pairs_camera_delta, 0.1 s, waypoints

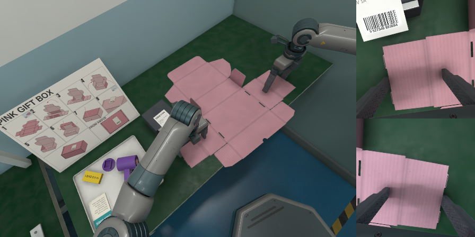R 461 -169 807, 10 49 86, 81 -54 22, 117. L 57 110 709, 13 46 88, 80 -57 18, 117. Base. Camera 1441, -12 -48 -87

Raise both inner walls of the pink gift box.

R: position x=-26 y=-14 z=-46 rotation rx=-0.7 ry=-0.8 rz=+0.4 grip=-1 | L: position x=+14 y=-34 z=-41 rotation rx=+0.8 ry=+1.0 rz=-0.4 grip=-1 | base forward=+0 left=+0 turn_left=+0.0
